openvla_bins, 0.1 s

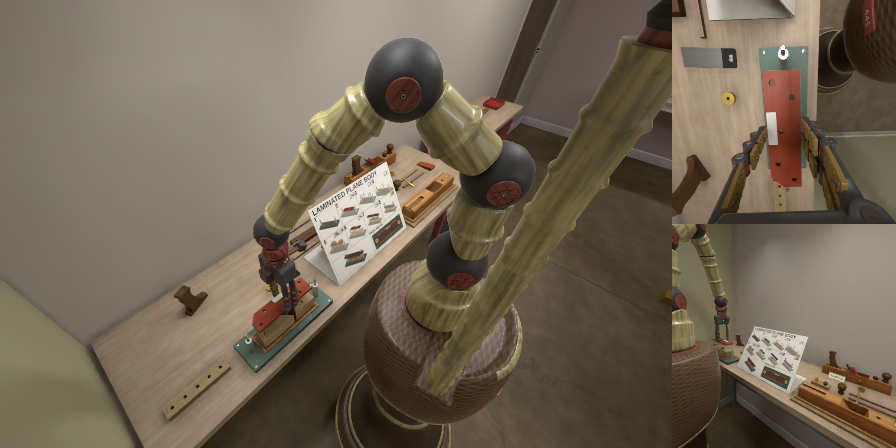R -155 215 888, -3 72 69, 74 49 -47, 53. Base. Camera 914, 2 -72 -69

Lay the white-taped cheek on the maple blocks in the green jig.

128 133 133 128 128 128 84 128 128 128
